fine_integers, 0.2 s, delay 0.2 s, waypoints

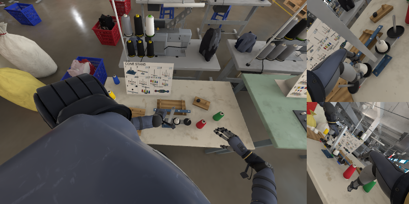R 493 -154 167, 12 59 -80, 20 77 60, 96, tips 15 -12 123, 21 106 124, 4 106 125, -13 107 122, -28 104 102. L 367 213 103, 0 1 -100, -94 -34 0, 28, tips 15 -24 124, 24 -66 126, 6 -67 125, -10 -43 56, -22 -42 51. Base. Head 44 60. Camera 98 46 889, 36 35 -87, 70 -72 0
49288,-15372,16697,3576,29143,9760,9600,1497,-1204,12306,2111,10567,12423,396,10635,12532,-1254,10671,12162,-2814,10438,10222,36683,21273,10293,-25668,17917,152,2785,1470,-2373,12409,2390,-6601,12551,601,-6714,12523,-1011,-4313,5584,-2210,-4165,5067,0,0,0,7688,10483

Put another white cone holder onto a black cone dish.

49251,-15353,16810,3577,29145,9761,9600,1492,-1200,12307,2112,10562,12425,393,10631,12533,-1256,10666,12164,-2815,10434,10224,36683,21273,8093,-25807,17893,-16,1387,1581,-3578,12136,2290,-5936,12383,608,-6357,12370,-1042,-4252,5610,-2163,-4173,5097,12,7,-1,7667,10474
